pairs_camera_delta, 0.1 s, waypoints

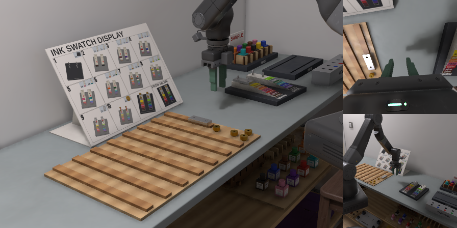R 149 -92 1481, 4 93 38, 66 -31 68, 35. Base. Camera 566, -4 -93 -37

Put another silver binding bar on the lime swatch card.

position x=-50 y=+37 z=-79 rotation rx=-0.1 ry=+3.0 rz=+1.2 | base forward=+0 left=-1 turn_left=+0.0
